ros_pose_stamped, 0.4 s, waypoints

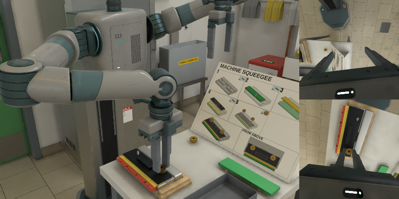R 557 -298 66, 0 0 -100, 10 99 0, 27. L 452 204 296, 0 0 -100, 0 100 0, 128. Base. Camera 1005 -836 579, -62 68 -39, 75 67 -2
right_pose: {position: {x: 0.5573, y: -0.2979, z: 0.0657}, orientation: {x: -0.051, y: -0.999, z: 0.000, w: 0.001}}
right_gripper: {position: 0.0270}
left_pose: {position: {x: 0.4519, y: 0.2043, z: 0.2957}, orientation: {x: 0.001, y: -1.000, z: 0.000, w: 0.001}}
left_gripper: {position: 0.1280}
base: {forward: 0.0000, left: 0.0000, turn_left: 0.000}

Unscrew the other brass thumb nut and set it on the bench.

right_pose: {position: {x: 0.5574, y: -0.2981, z: 0.0657}, orientation: {x: 0.366, y: -0.930, z: 0.000, w: 0.001}}
right_gripper: {position: 0.0000}
left_pose: {position: {x: 0.4516, y: 0.2042, z: 0.2959}, orientation: {x: 0.001, y: -1.000, z: 0.000, w: 0.001}}
base: {forward: 0.0001, left: 0.0001, turn_left: 0.000}
